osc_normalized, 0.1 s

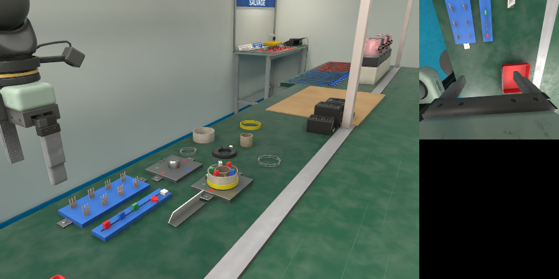R 163 -433 187, 0 0 -100, 0 -100 0, 110. Base. Camera -23 -879 386, 76 53 -37, 57 -82 -1

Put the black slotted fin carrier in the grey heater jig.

[0.000, 0.000, -0.052, 0.000, 0.000, 0.000, -1.00, 0.000, 0.000, 0.000]
